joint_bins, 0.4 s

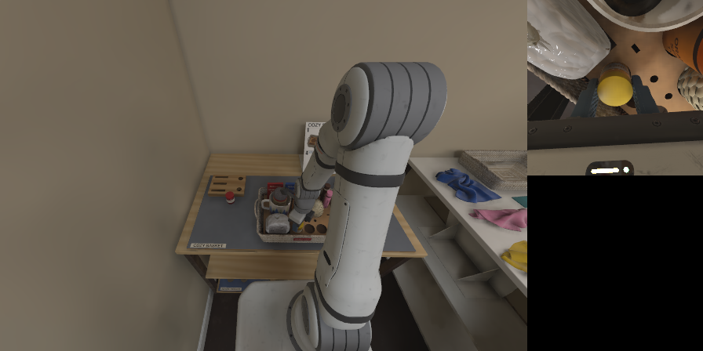R joints 1 18 142 -1 20 -50, 377 -7 95, -1 0 -100, 77 -64 0, 41. Torso joints 553. Base. Camera 5 147 748, 71 -2 -70, -3 -100 0

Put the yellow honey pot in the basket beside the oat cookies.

128 133 128 128 123 128 73 128 128 128 128
